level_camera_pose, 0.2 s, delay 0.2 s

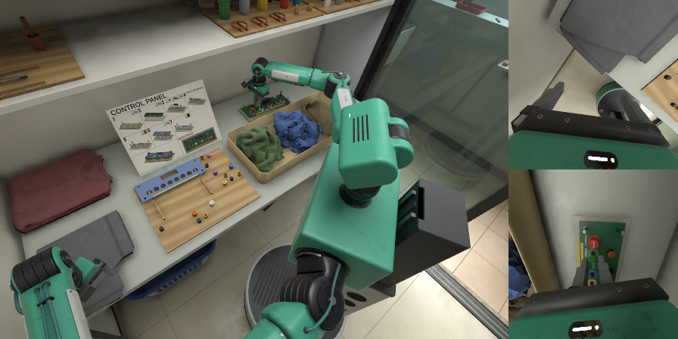R 70 829 1116, 1 100 -1, -72 1 69, 19. L -379 731 141, -1 100 0, 41 0 91, 110. Base. Camera 1752, 5 78 62, 100 -6 0
R518707529501600499428501569019 L405683285499600500541500591110 B500500500

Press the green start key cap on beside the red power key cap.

R518709529501600500426501567000
